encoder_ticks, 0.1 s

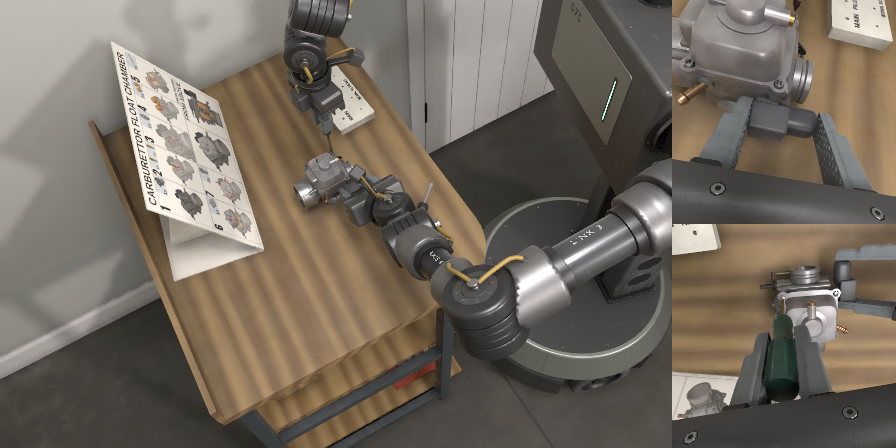R joints 116 17 -117 93 -70 24 142, 556 -163 968, 0 0 -100, -37 93 0, 18. L joints 85 17 -118 100 -6 -10 -94, 523 -86 834, 19 -79 -58, -97 -24 0, 50. Torso joints 672. Base. Camera 624 654 1989, -3 -50 -86, -96 26 -12
3372,2245,712,3109,1256,2321,3669,18,3019,2238,700,3181,1985,1939,976,50,672,0,0,2048

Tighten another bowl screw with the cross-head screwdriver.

3394,2235,675,3120,1296,2338,3346,8,3020,2237,700,3182,1985,1935,974,41,671,0,0,2048
